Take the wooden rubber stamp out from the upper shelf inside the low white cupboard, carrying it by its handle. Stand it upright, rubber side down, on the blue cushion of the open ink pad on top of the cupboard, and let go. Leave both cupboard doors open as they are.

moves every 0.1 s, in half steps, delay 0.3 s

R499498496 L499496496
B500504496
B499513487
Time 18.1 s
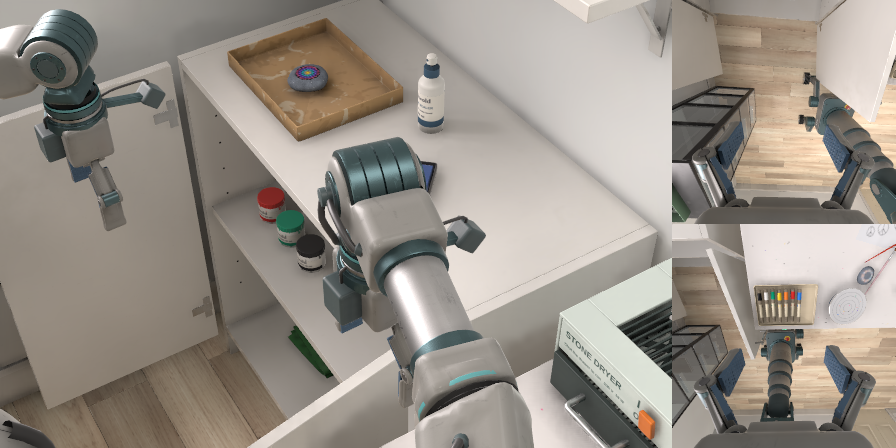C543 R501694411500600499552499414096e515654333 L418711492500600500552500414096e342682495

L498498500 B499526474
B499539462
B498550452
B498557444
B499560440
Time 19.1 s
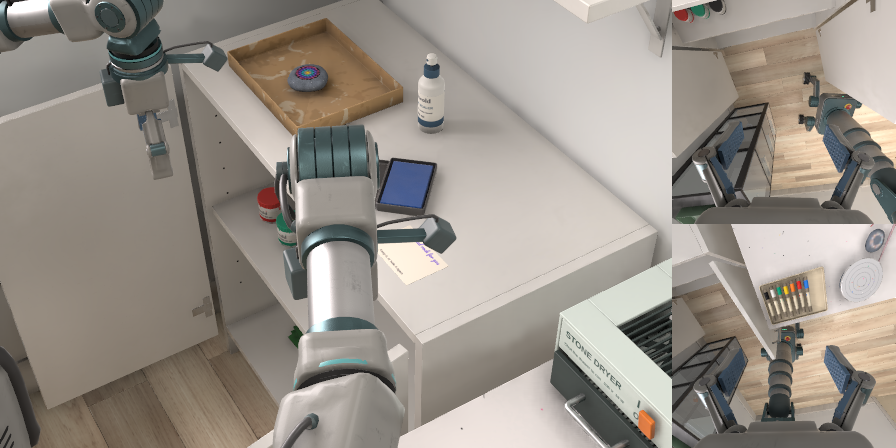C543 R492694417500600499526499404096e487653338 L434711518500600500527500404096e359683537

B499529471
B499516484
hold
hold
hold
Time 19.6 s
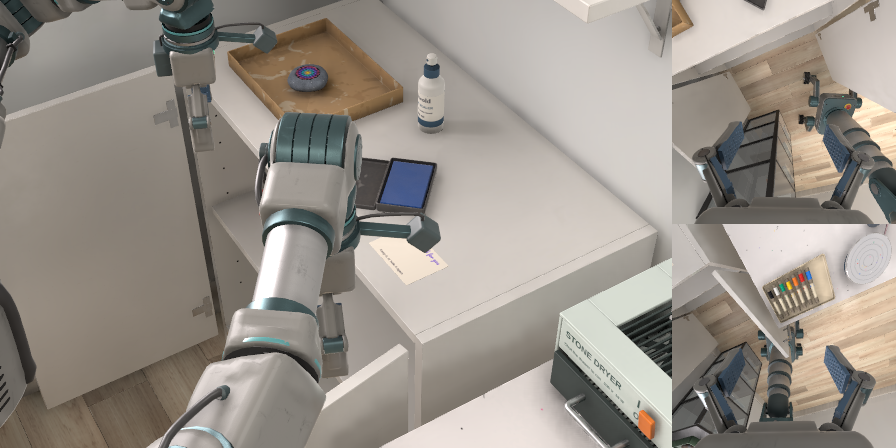C543 R488694421500600499511499401096e469654342 L447711530499600499511500401096e379681562

hold
hold
hold
R497500505 L497502505 B500500500
R498508498e509524504 L498506500e504510501
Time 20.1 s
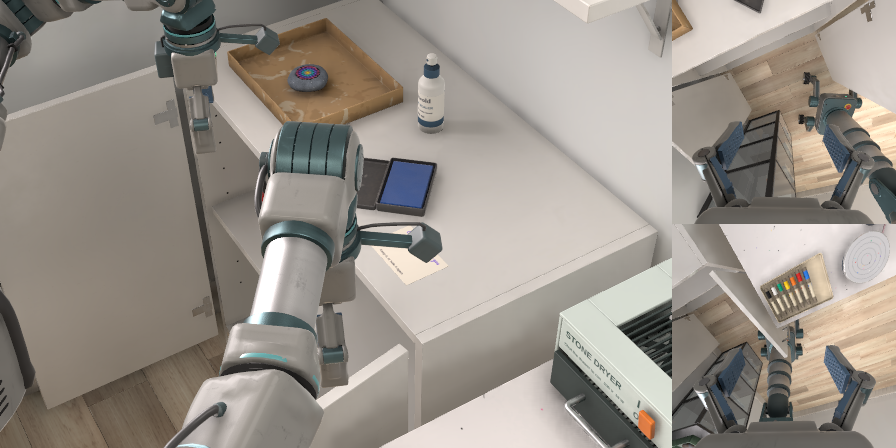C543 R488694418500600500511500401096e468654342 L447710527500600500511500401096e380681562

R499518494e517548503 L499516496e508524501
R501530494500500502500e520560507 L499526496e508538501
R502538498e520564507 L500536498e509546502
R500546498e522572508 L500544498500500502500e509552502
R498552498e523578506 L498552498e509556502
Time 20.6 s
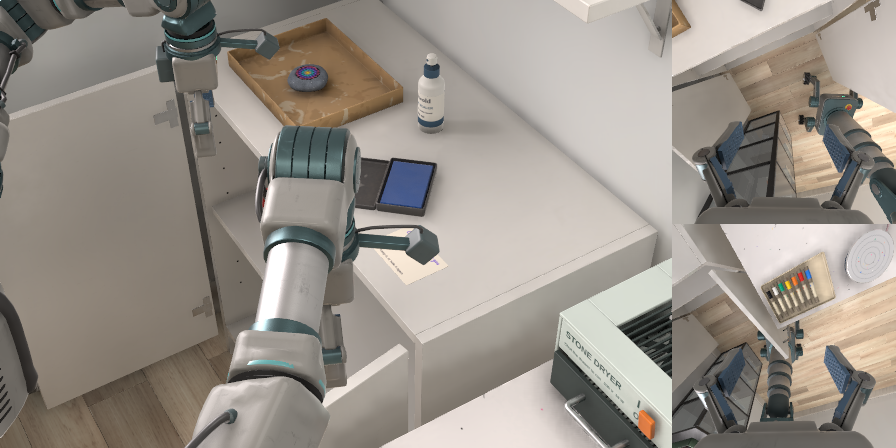C543 R488698419500600499511499401096e470659343 L447714529499600500511500401096e379685563

R500556498e523576506 L498554498e504556501
R500552498e521570506 L498550498e504552501
R498544498500500502500e520564507 L498542498e504548501
R498536498e518556507 L498534498e506542501
R497532496e516552507 L498532498e508538501
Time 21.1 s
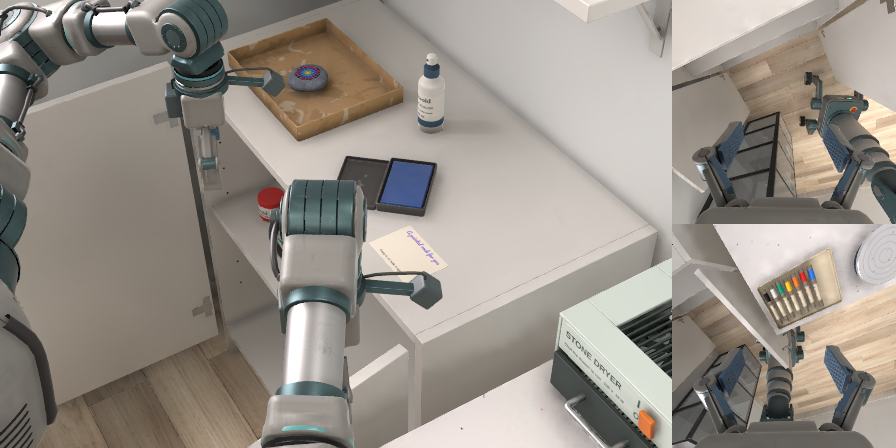C543 R489713419499600499511499401096e475678344 L447729528498600500511500401096e381699563

R497534496e515550505 L498534498e506538501
R498532498e515546505 L500532498e508536501
R500532498e516546507 L500530498e508534501
R500528498e516544507 L497528496e508532501
R498528498e516542507 L497526496e506532501
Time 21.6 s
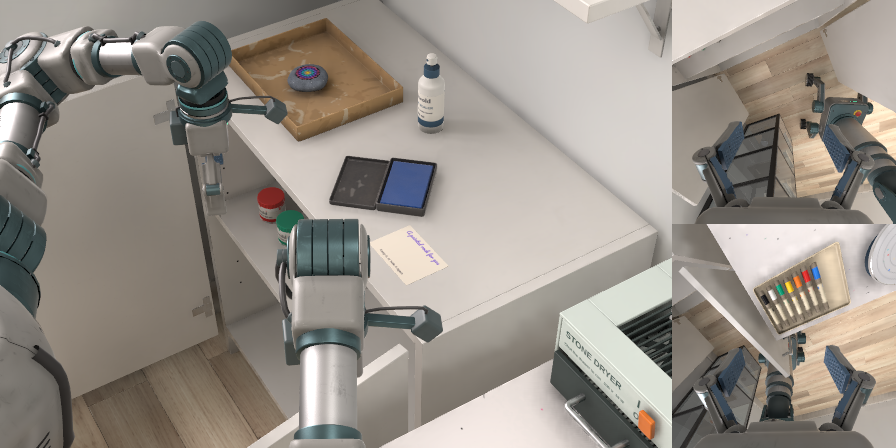C543 R489724419498600499511500401096e480693344 L447739529498600500511500401096e381712563

R497530496e516544507 L498528498502500502500e506530501
R497528496e515544505 L498528498e504528501
R498526498e516540507 L498524498e504526499
R498526498e516542507 L498526498e500524500
R498526498e516544507 L498528498e500526500
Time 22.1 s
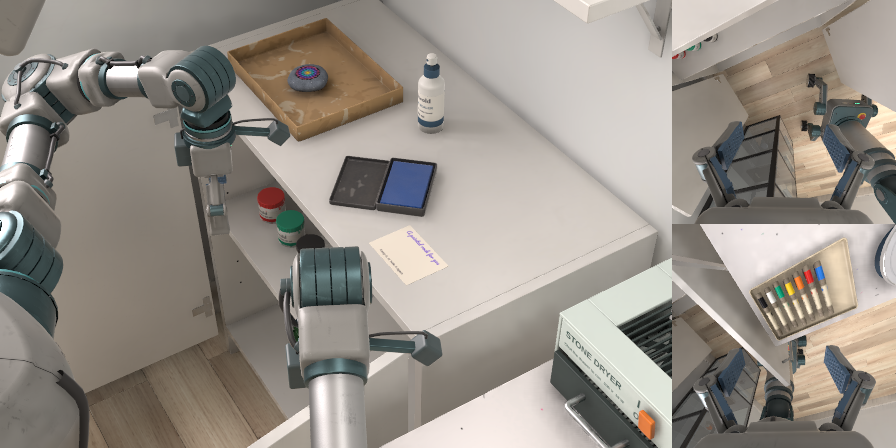C543 R489732419498600499511499401096e484705345 L448748529498600500511501401096e382721564

R498530498e516546509 L500528498e502528500
R498530498e518548509 L500528498e502530500
R497534496e520554511 L497534496e500534498
R497536496e520558511 L497538496e498536498
R498530498500500498500e518550511 L498532498500500498500e498532498
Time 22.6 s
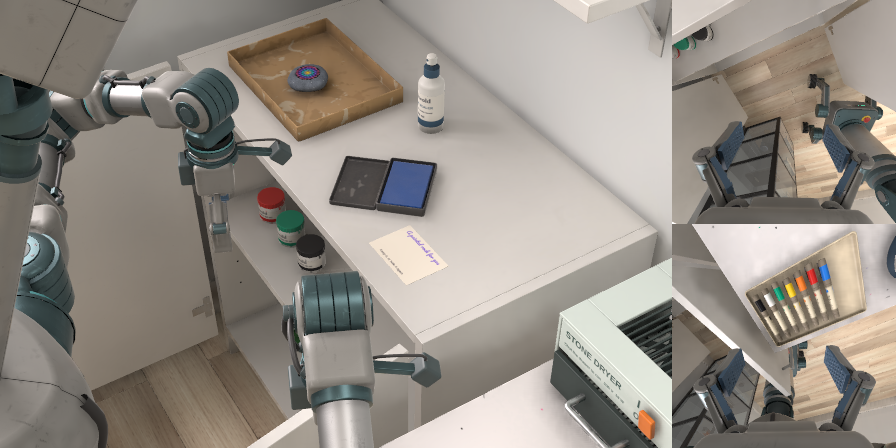C543 R489741419498600499511500401096e487716346 L448757529498600500511500401096e381728564

R496520499e514534508 L496520499e498524498
R493510497e511522504 L496510499e497514496
R495502497500500498500 Le500498498
L500498498500500500500
hold
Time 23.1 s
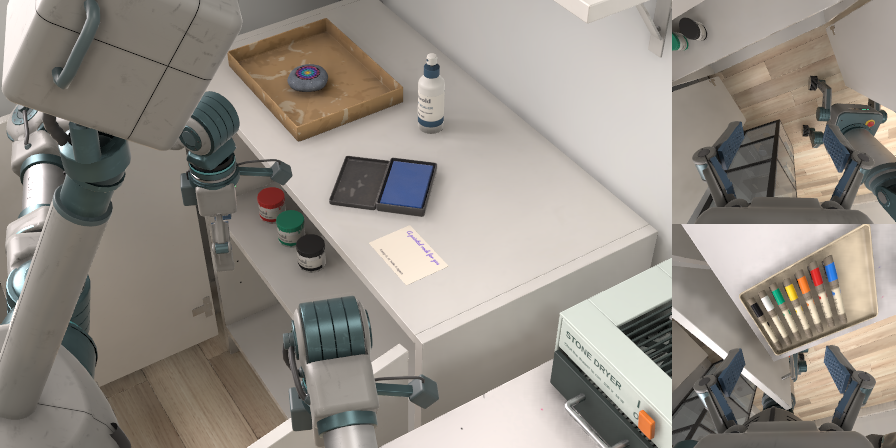C543 R488749419499600499511499401096e492728348 L447765529499600500511500401096e380736563

hold
hold
R500500498 L511514496501498496471
L523530492502496491500
L541550488503494485500
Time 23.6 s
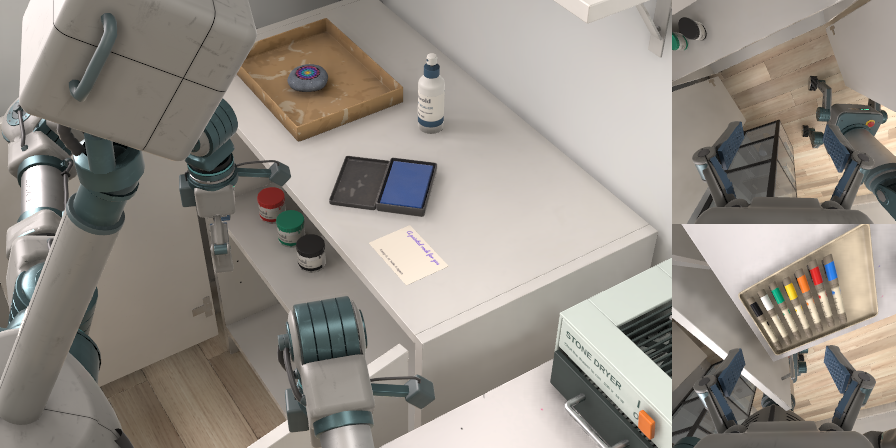C543 R488749419500600499511499401096e492729348 L447765528499600500511500401096e378735562

L557566488505492481500
L565574488506492479500
L569578487506492477500
L569578489505492475500
L572576491505492475500
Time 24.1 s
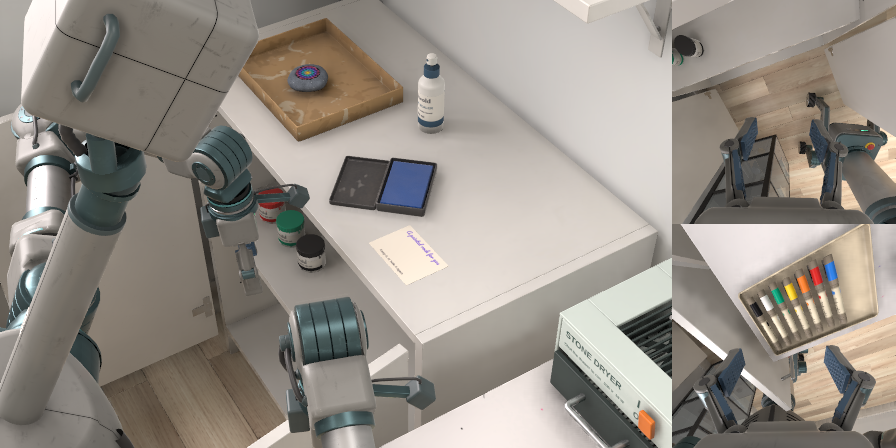C543 R488749419500600499511499401096e492729348 L458779526510599503516501401067e381736563

L574574492507490474500
L574574494507490474500
L577572498507492474500
L580568502508490476500
L582566505508490476500
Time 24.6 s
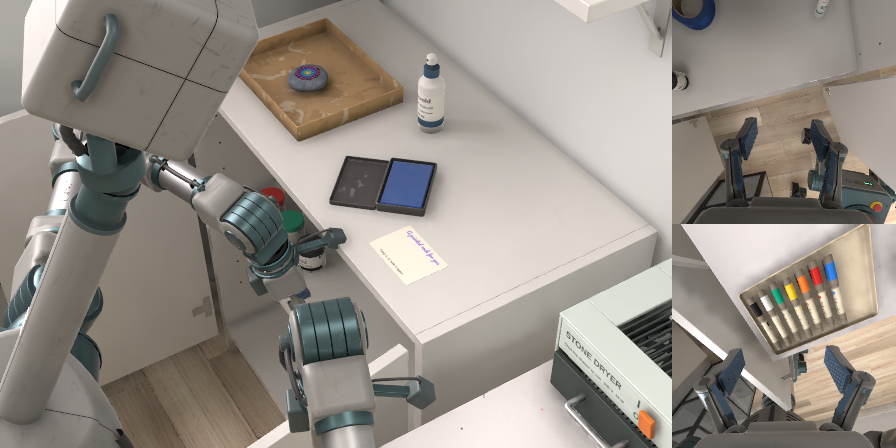C543 R488749419500600499511499401096e492729348 L477801524530595510525503403067e393744565

L583562509507490474500e555554488
L584558515507492474500
L585550521508492476500
L584542527508492478500
L585532533508492478500
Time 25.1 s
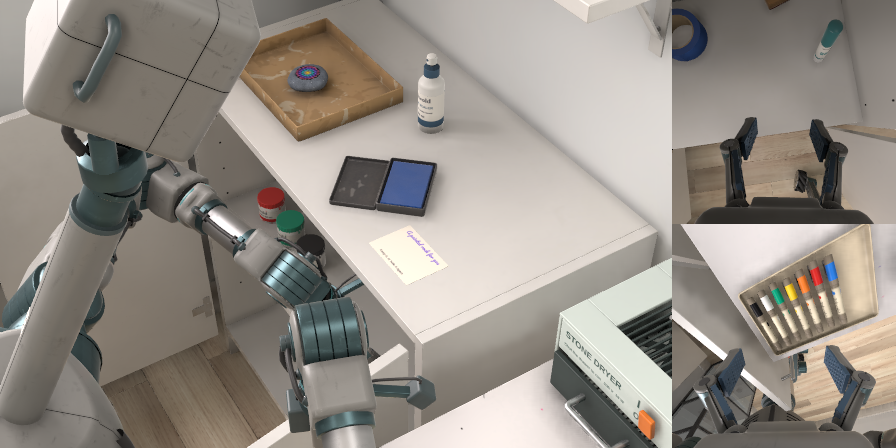C543 R488749419500600499511499401096e492729348 L499821525548585520534503406067e408759563

L583522542509492480500
L580510548507492482500
L578502551507494484500e541522480
L577498551507494484500e543516480
L577496551507494484500
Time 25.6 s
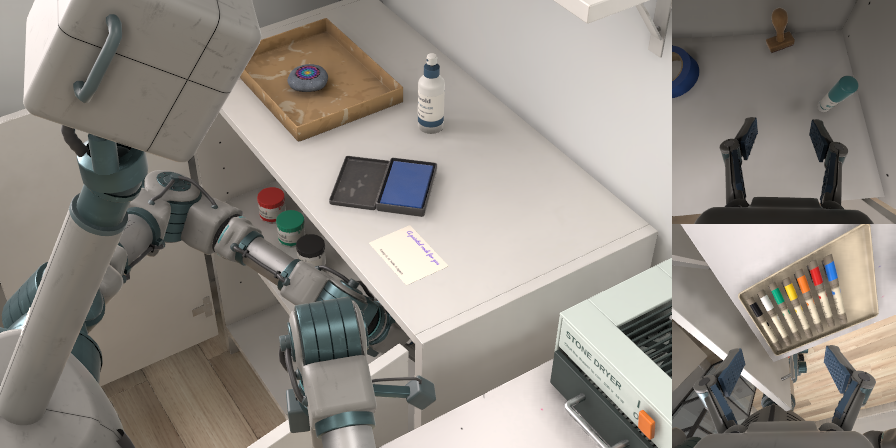C543 R488749419500600499511499401096e492729348 L522832534561574529541502409067e420771557

L578496551507494484500
L580498546507494484500
L581498540507494482500
L576498527507494482500
L570500514507494484500
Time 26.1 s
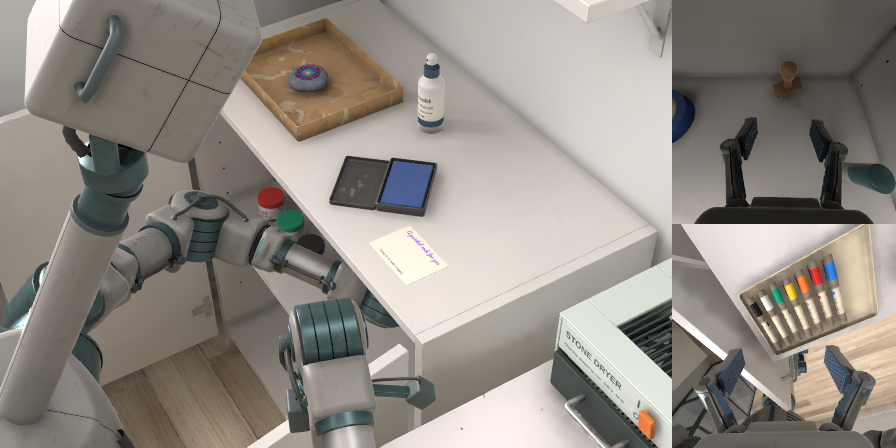C543 R488749419500600499511499401096e493729348 L544833547568563536546502411067e430776552

L552502509
L532502508503498495500
L514496508
hold
hold
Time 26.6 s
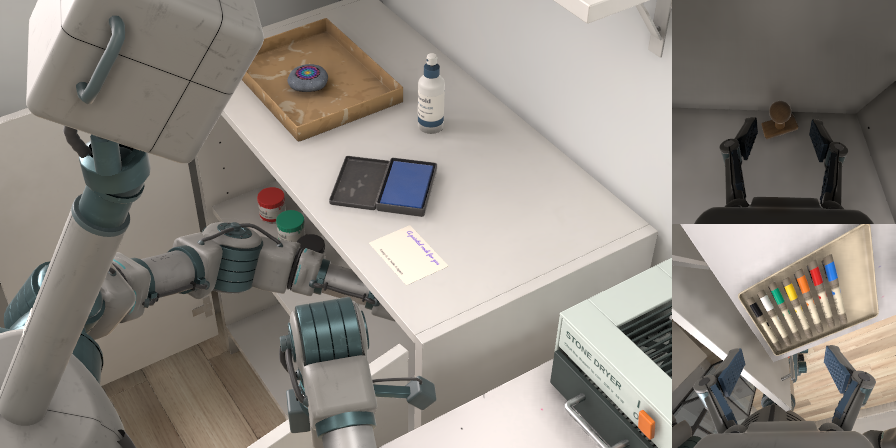C543 R488749419500600499511499401096e493729348 L562835552573554542549501413067e443783540

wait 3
L498494498
L497492496
hold
hold
L500496502
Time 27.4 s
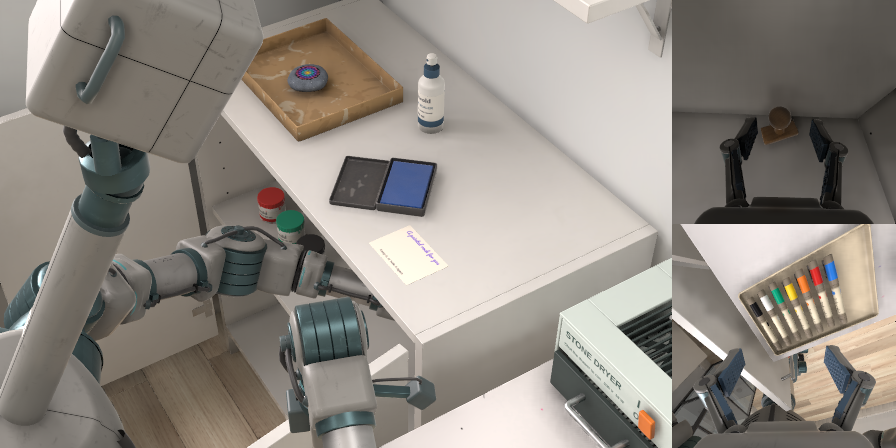C543 R488749419500600499511499401096e493729348 L563835553574553542549501413067e445783539

L513502514e523496483
L525508524498500498500
L529510523
L521508516
L511500506
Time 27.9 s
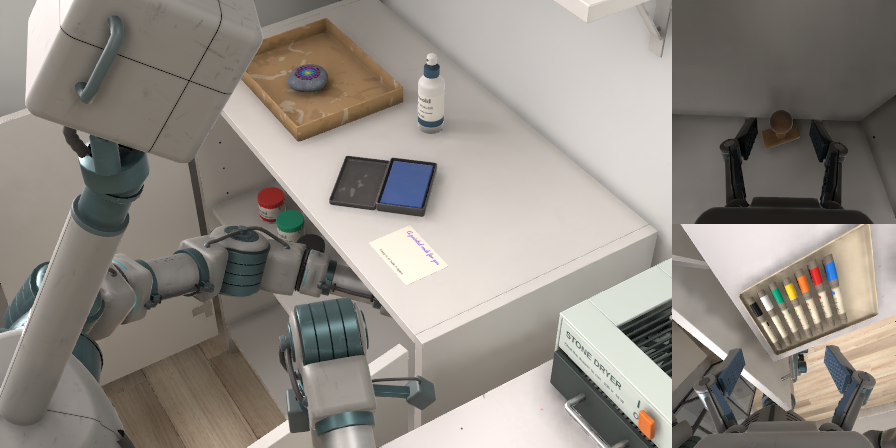C543 R488749419500600499511499401096e493729348 L565836555574553542549500413067e446783538

hold
hold
L498496498500498500460
L498496498500500500460
L498494498500500500460
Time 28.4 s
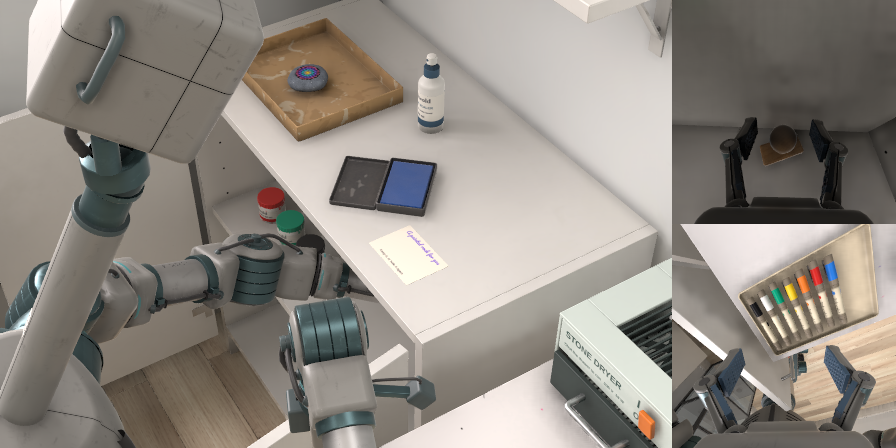C543 R488749419500600499511499401096e493729348 L569838558574553541549499413067e452783533

L496494499500500500460
L497496496500500500469
L498496498
L498492498
L498478498
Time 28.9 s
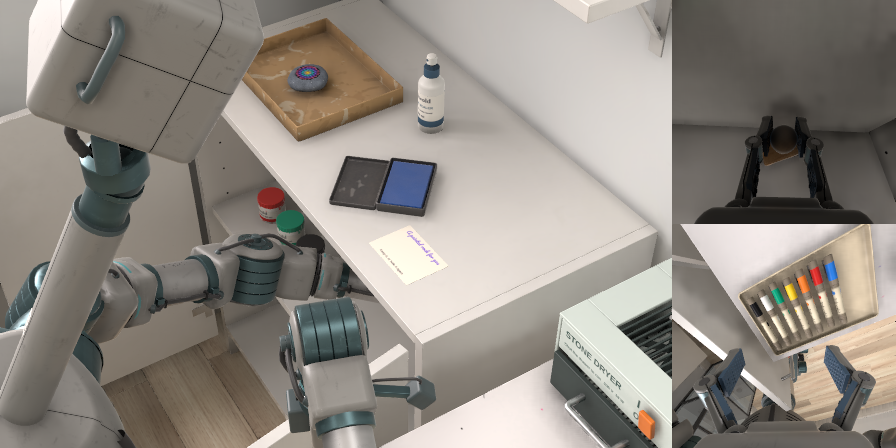C543 R488749419500600499511499401096e493729348 L569838558574553542550499413028e452783533

L498464498
L496472499
L497486496
hold
hold
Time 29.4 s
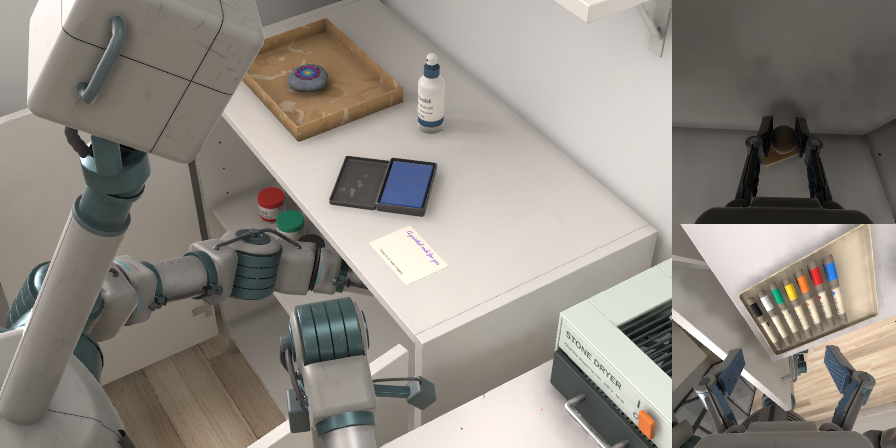C543 R488749419500600499511499401096e493729348 L569834558574553542550499413028e451781535

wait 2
L485494505
L470494512
L450492517502504500500
L436486516502506500500e444490547
L427482511502510500500e433482553
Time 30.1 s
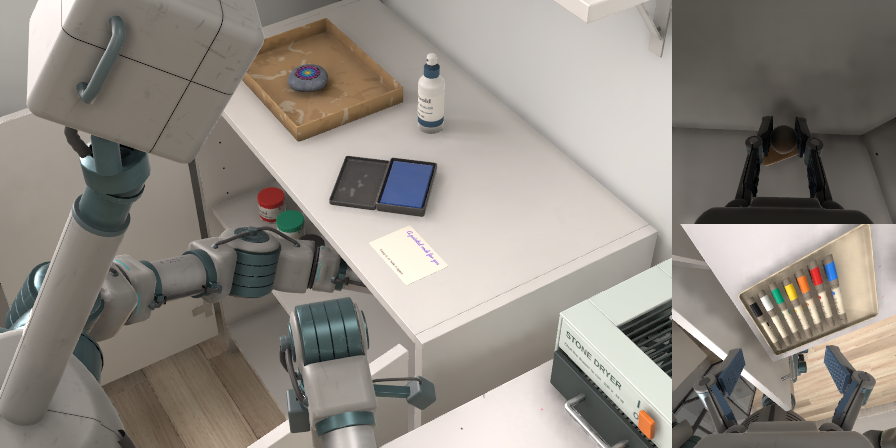C543 R488749419500600499511499401096e493729348 L568833558574553542550499413028e450781536

L423478502502512500500e428478552
L424476494500514500500
L426474487500518498500
L427470481502520498500
L428468475502520498500
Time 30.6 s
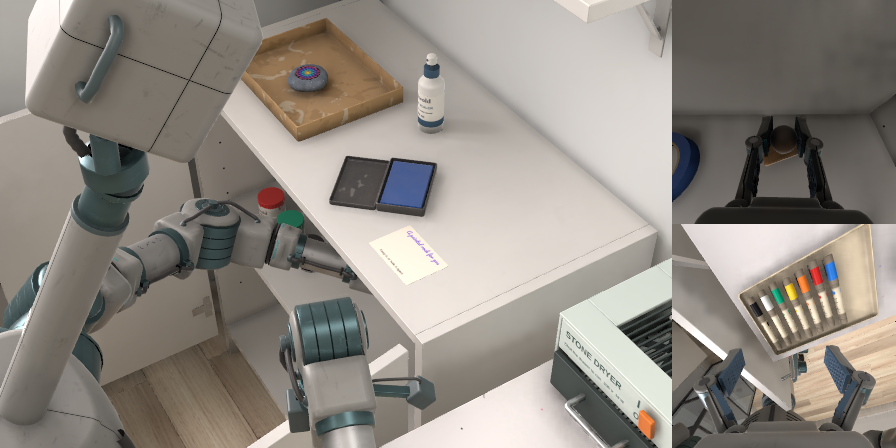C543 R488749419500600499511499401096e493729348 L552830562576552538544501410028e433777550

L431466468502520498500
L433466466502522498500
L436466463500524498500
L436466459500524498500
L437466457500524498500
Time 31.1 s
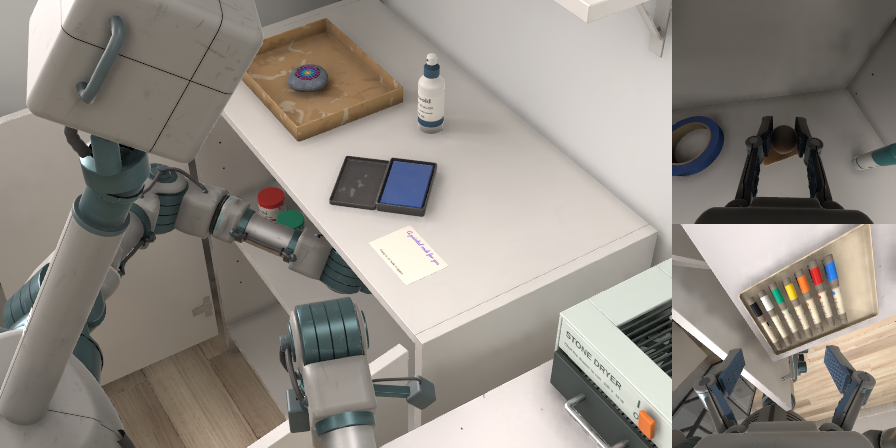C543 R488749419500600499511499401096e493729348 L532823557583551525528501404028e413767560

L437464455502524498500
L438460450501526496500
L438460448499528496500
L435458447500528498500
L433456445500530498500
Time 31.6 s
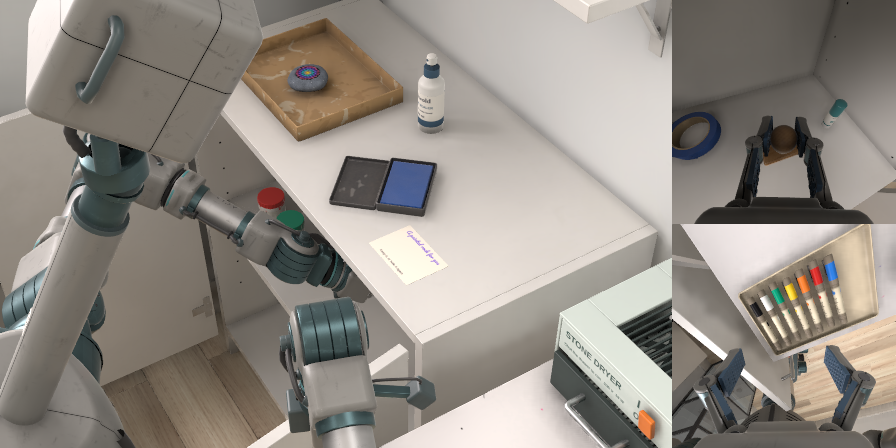C543 R488749419500600499511499401096e493729348 L515815547587549507507501400028e397753564

L431450444499532496500
L430446442499534496500
L430442442500534498500
L433436443498536498500
L437428445498536498500
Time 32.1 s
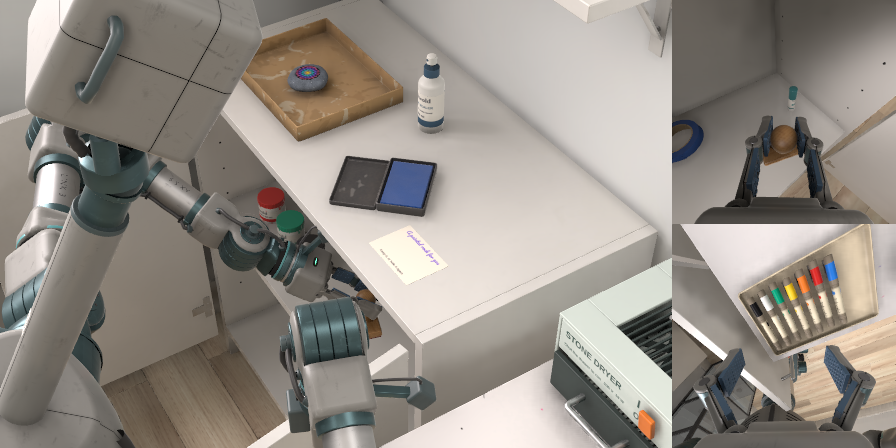C543 R488749419500600499511499401096e493729348 L498803533587546483481501402028e384736563

L442422448500538498500
L449416455500538500500
L459408463500536502500
L473400473502536502500
L489396484502534502500
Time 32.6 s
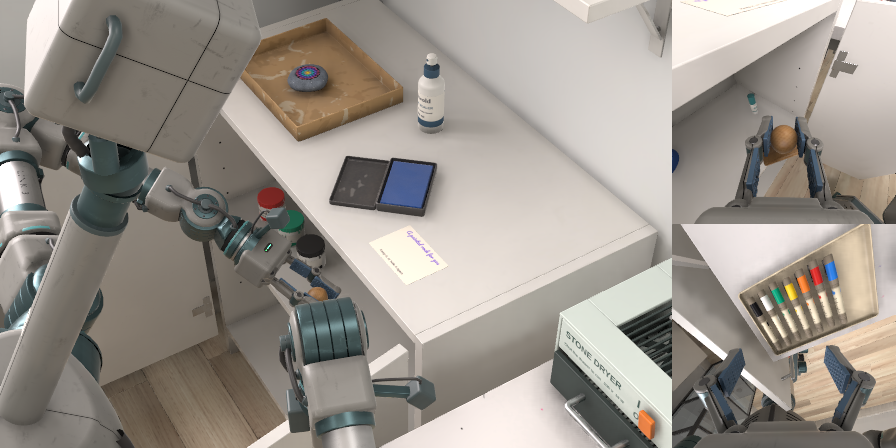C543 R488749419500600499511499401096e493729348 L480786519578545456451501413028e364728557

L506394497503528504500
L520398511503522504500e545508524
L535406526502514502500e561520532
L550418540502506502500
L562436552502496502500
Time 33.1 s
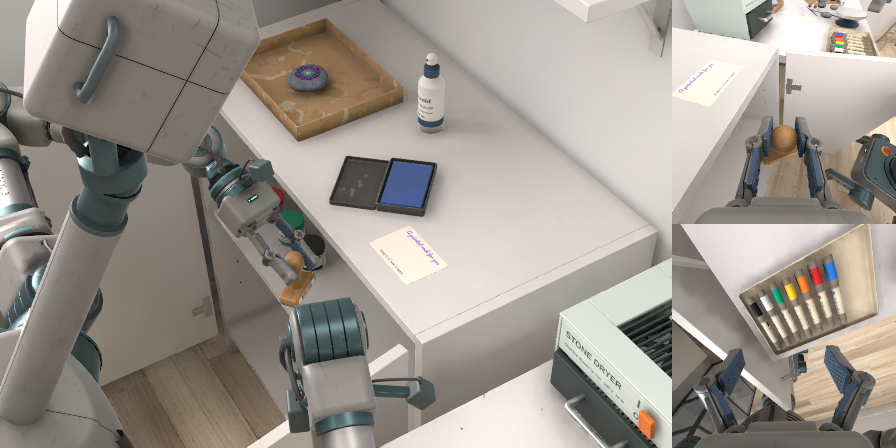C543 R488749419500600499511499401096e493729348 L475760513560549436427500432028e362723554

L572450558502490500500
L575466564502482500500
L577478567504478499500e588576524
L578484569504476497500e605604519
L578486571502476498500e615608507
